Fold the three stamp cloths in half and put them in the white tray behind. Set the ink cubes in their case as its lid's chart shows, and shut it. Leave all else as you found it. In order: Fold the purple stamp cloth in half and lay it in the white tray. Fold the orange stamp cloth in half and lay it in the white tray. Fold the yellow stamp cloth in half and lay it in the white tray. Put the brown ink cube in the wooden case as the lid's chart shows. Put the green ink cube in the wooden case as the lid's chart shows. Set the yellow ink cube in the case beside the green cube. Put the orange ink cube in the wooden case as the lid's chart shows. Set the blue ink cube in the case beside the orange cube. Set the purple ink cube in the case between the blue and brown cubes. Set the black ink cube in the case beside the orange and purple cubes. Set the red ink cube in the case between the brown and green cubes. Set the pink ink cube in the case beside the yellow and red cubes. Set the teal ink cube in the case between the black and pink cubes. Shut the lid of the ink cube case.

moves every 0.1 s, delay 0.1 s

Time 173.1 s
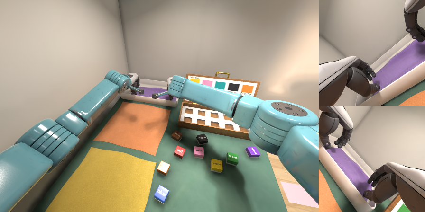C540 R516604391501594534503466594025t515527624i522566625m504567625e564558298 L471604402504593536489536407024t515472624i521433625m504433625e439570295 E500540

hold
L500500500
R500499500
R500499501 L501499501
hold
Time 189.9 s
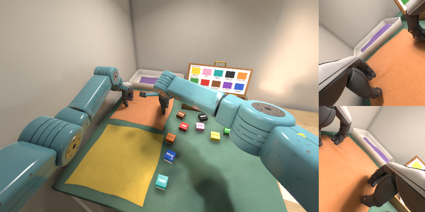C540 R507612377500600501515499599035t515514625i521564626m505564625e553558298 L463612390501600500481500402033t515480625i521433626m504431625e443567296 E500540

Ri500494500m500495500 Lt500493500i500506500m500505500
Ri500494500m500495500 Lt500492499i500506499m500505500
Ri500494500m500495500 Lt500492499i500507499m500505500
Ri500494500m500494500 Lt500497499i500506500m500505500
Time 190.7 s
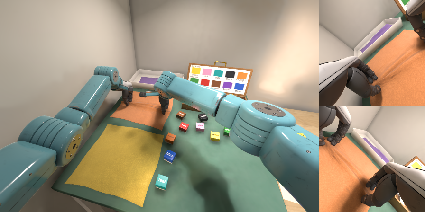C540 R507612377500600501515499599022t515515625i521550626m505553626e553558298 L463612390501600501481501402015t515474624i521444626m504443626e443567296 E500540

Rt502530493i498486493m500492496 Li500507498m500506499
Rt504537489i498483491m500489495 Li500505499m500506500
Rt503527490i498486493m500491496 Lm500505500
Ri497485492m501494498
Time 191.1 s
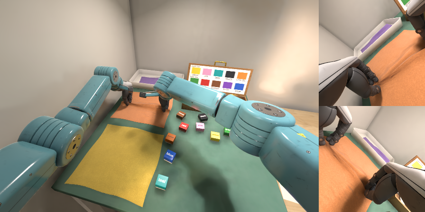C540 R507613377500600501515499599000t515531623i521543623m504544621e553558298 L463612390501600501481501402009t515474624i522452625m504449626e443567296 E500540

Rt503527489i497484491m501494498 Lt501486497i499506497m500504497
Rt504528489m501493497 Lt502473492i498514493m501509495
Lt503467487i497518490m501511493
Rt504528489 Lm501509495
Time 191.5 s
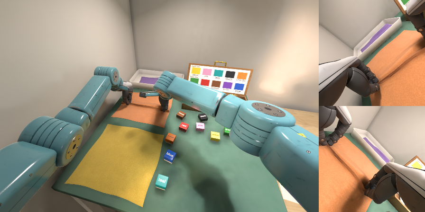C540 R507612377500600501515499599000t515532623i521543623m505543622e553558298 L463613390501600500481500402000t515468623i520454624m505454624e443567296 E500540

Rt504529489 Lt503470487
Rm501494497 Lt503469487i497519490m500507497
hold
Rt503529488 Lt503468486i497520489m499508496
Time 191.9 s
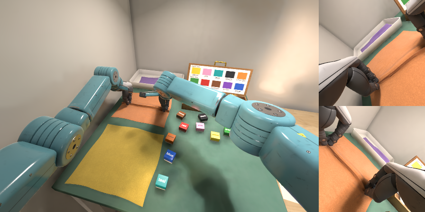C540 R507612377500600501515499599000t515534623i521544623m504542623e553558298 L463613390501600500481500402000t516468624i521454624m504456623e443567296 E500540

Lt503467486
hold
hold
R501496501501500500500 L500495501
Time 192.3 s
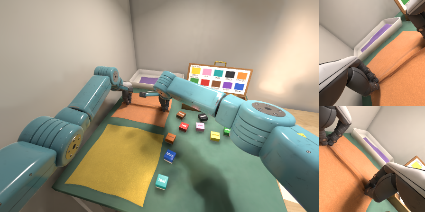C540 R507612377500600501515499599000t515534623i521544624m504542623e553558298 L462613390500600500481500402000t516467624i521454624m506457623e443567296 E500540

R501489502e505492502 L501489501502499500500
R501484502503499499500e507489503 L502483501504499500500
R501481501504498499500 L501482500504499499500
R502479502505498500500 L502479502505498499500
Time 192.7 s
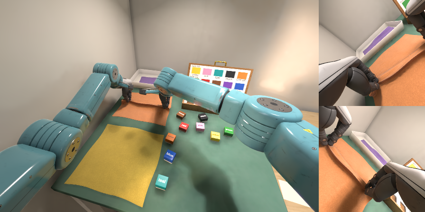C540 R508607377501600504514496599000t515535623i521544624m504542623e555555298 L463607390501600504482504402000t516467624i521454624m506457623e442569295 E500540

R504478504506498500500 L504478503506498499500
R505476506508498499500 L506476505508498499500
R506476507508498499500 L506476506509497499500
R504485505505498499500 L504485504
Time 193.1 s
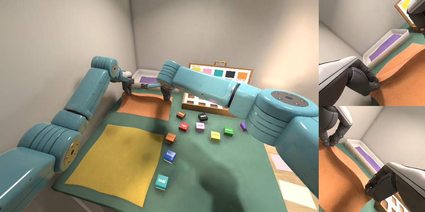C540 R509598380501599514511486598000t515535623i521544624m504542623e560552299 L465598392502599514486514402000t516467624i521454624m506457623e441570295 E500540

L502495502
R500500501
hold
hold
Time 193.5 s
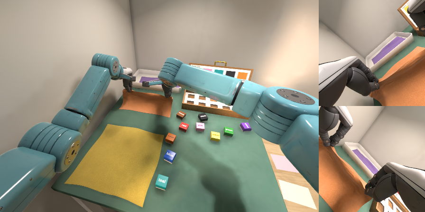C540 R510595381502599517510483598000t515535623i521544624m504542623e562550299 L466595393502599517487517402000t516467624i521454624m506457623e442570295 E500540

L500500500501500500500
R500499500501500500500 L500499500
R502491504505500500500 L502491504504500499500
R505480509510499499500 L504480508509499499500
